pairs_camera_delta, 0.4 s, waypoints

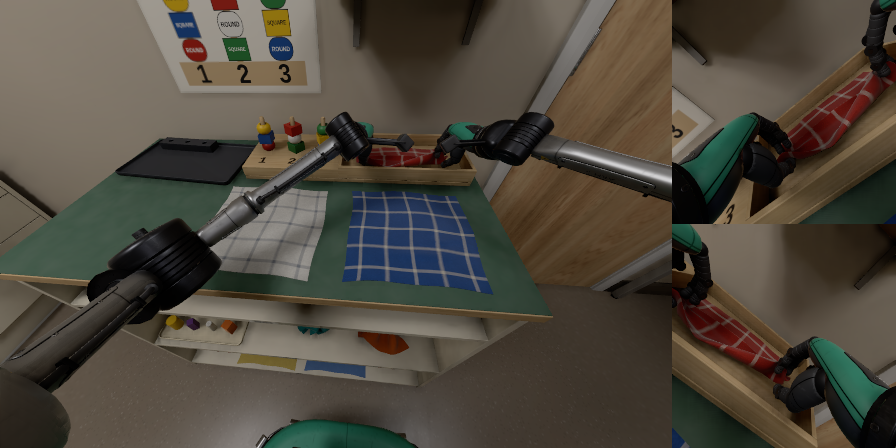R 277 -169 579, 0 33 94, -6 -94 33, 17, tips 15 32 123, 25 61 126, 6 68 124, -10 40 63, -21 40 56. L 75 -180 604, 11 34 93, -18 93 -32, 15, tips 17 -34 123, 23 -65 125, 6 -62 124, -10 -40 62, -21 -40 56. Base. Head 6 31. Camera 356, -3 -68 -73

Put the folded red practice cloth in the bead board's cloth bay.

R: position x=+0 y=-5 z=-4 rotation rx=-0.9 ry=+0.0 rz=+0.0 grip=+20 thumb thumb_x=+1 thumb_y=-12 thumb_z=+1 index index_x=-1 index_y=+12 index_z=+0 middle middle_x=+0 middle_y=+5 middle_z=+1 ring ring_x=+0 ring_y=+0 ring_z=+2 little little_x=+0 little_y=+0 little_z=+2 | L: position x=+0 y=-3 z=-5 rotation rx=-1.2 ry=+0.1 rz=+0.0 grip=+24 thumb thumb_x=-3 thumb_y=+15 thumb_z=+1 index index_x=+1 index_y=-8 index_z=+0 middle middle_x=+0 middle_y=-11 middle_z=+1 ring ring_x=+0 ring_y=+0 ring_z=+3 little little_x=+0 little_y=+0 little_z=+2
